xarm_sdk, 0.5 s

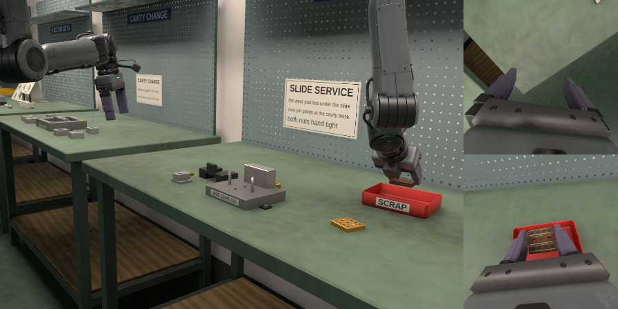R 263 -681 77, 70 -37 -61, -47 -88 0, 54. L 426 164 179, 11 -13 -98, -99 -6 -10, 94. Base. Camera -834 -458 336, 96 19 -20, 20 -98 2
right.set_servo_cartesian([262.8, -680.6, 77.0, 179.7, -52.5, -27.8])
right.set_gripper_position(485)
left.set_servo_cartesian([426.0, 163.9, 179.5, -174.2, -8.1, -87.4])
left.set_gripper_position(850)
base.move(0.0, 0.0, 0.0)

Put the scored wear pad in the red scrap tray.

right.set_servo_cartesian([259.8, -680.5, 36.2, 179.8, -52.5, -29.1])
right.set_gripper_position(395)
left.set_servo_cartesian([426.1, 163.7, 179.5, -174.2, -8.1, -87.4])
base.move(-0.1, 0.0, 0.0)
